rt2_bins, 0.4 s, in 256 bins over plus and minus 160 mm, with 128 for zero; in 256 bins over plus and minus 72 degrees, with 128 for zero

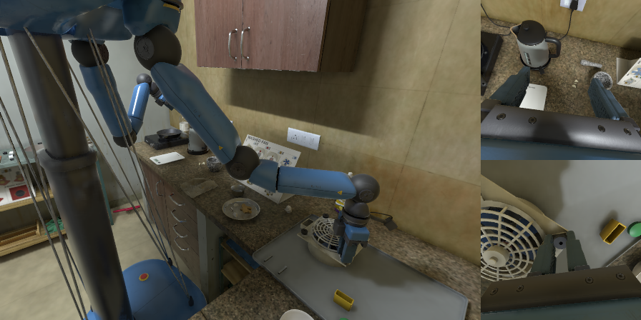R 309 -712 823, 0 0 -100, -82 -57 0, 21. L 513 338 1087, 70 -12 -71, -16 -99 0, 94. Base. Camera -283 -775 1326, 73 57 -39, 63 -78 3

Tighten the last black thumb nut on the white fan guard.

0 128 128 128 128 128 128 157 128 128 128 128 128 128 0 128 128 128
